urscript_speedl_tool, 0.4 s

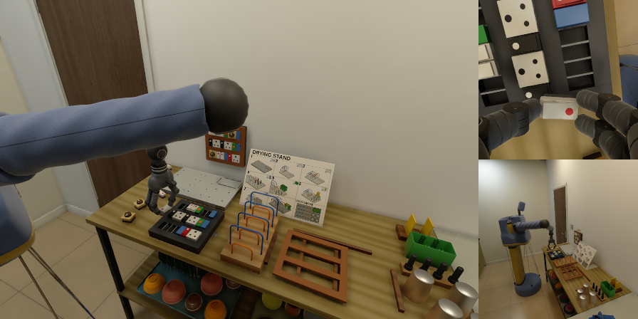R -308 632 789, -1 100 0, -60 -1 -80, 38, tips 0 -30 176, 15 30 178, -15 30 178. Base. Camera 738, 1 45 89, 100 -2 0

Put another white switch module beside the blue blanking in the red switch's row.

speedl(in_tool([0.172, 0.026, 0.002, 0.00, 0.00, 0.68]), a=5)
rq_move(216)
set_thumb([0.000, 0.000, 0.000])
set_index([0.000, 0.000, 0.000])
set_middle([0.000, 0.000, 0.000])
set_base([0.000, 0.000, 0.000])
